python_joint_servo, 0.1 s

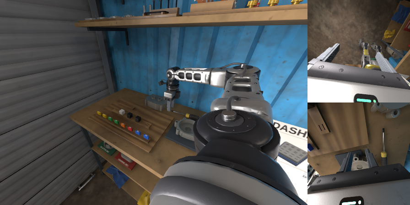R joints 72 97 -83 82 -87 80 -15, 302 -615 117, -1 0 -100, 0 -100 0, 39. L joints -9 127 29 112 130 -90 35, 340 301 354, 0 0 -100, 0 -100 0, 110. Torso joints 462. Base. Head -58 32. Camera 87 -76 507, 45 -72 -53, -85 -53 0
right.servo_j([1.257, 1.695, -1.440, 1.430, -1.511, 1.402, -0.265])
right.gripper.move(0.039)
left.servo_j([-0.149, 2.219, 0.505, 1.963, 2.275, -1.574, 0.613])
left.gripper.move(0.110)
torso.move(0.462)
base.move(0.000, 0.000, 0.000)
head.move(-1.013, 0.559)

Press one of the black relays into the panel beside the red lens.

right.servo_j([1.255, 1.559, -1.401, 1.380, -1.550, 1.431, -0.178])
head.move(-1.011, 0.559)
